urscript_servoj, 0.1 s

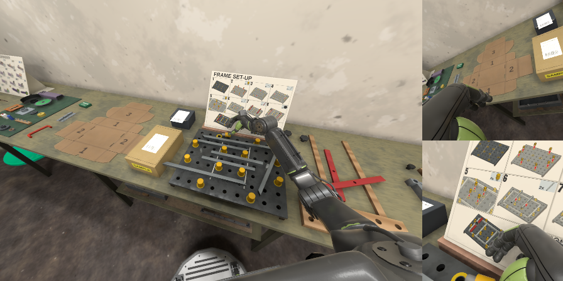R joints 35 29 -20 86 41 -55 40, 640 -211 911, 25 54 -81, 96 -25 13, 41, tips 15 18 125, 24 75 126, 7 74 126, -10 40 66, -21 39 60. L joints 74 108 -34 120 104 -86 20, 303 431 1179, 0 0 -100, -100 0 0, 96, tips 15 12 123, 21 -106 124, 4 -106 125, -13 -107 122, -28 -104 102. Torso joints 419. Base. Head -10 45. Camera 101 -13 1391, 70 -12 -71, -18 -98 0
servoj([0.6095, 0.5057, -0.3424, 1.4974, 0.7134, -0.9613, 0.7051]) # right
rq_move(145) # right
set_thumb([0.015, 0.018, 0.125]) # right
set_index([0.024, 0.075, 0.126]) # right
set_middle([0.007, 0.074, 0.126]) # right
set_ring([-0.010, 0.040, 0.066]) # right
set_little([-0.021, 0.039, 0.060]) # right
servoj([1.2842, 1.8798, -0.5973, 2.1006, 1.8150, -1.5012, 0.3410]) # left
rq_move(0) # left
set_thumb([0.015, 0.012, 0.123]) # left
set_index([0.021, -0.106, 0.124]) # left
set_middle([0.004, -0.106, 0.125]) # left
set_ring([-0.013, -0.107, 0.122]) # left
set_little([-0.028, -0.104, 0.102]) # left
set_torso([0.419])
set_base([0.000, 0.000, 0.0000])
set_head([-0.1762, 0.7841])

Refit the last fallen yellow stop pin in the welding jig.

servoj([0.6048, 0.5062, -0.3396, 1.4972, 0.7216, -0.9610, 0.7052]) # right
rq_move(154) # right
set_thumb([0.015, 0.023, 0.124]) # right
set_index([0.024, 0.073, 0.125]) # right
set_middle([0.006, 0.071, 0.125]) # right
set_ring([-0.010, 0.040, 0.065]) # right
set_little([-0.021, 0.038, 0.059]) # right
set_base([0.000, 0.000, -0.0001])
set_head([-0.1751, 0.7843])
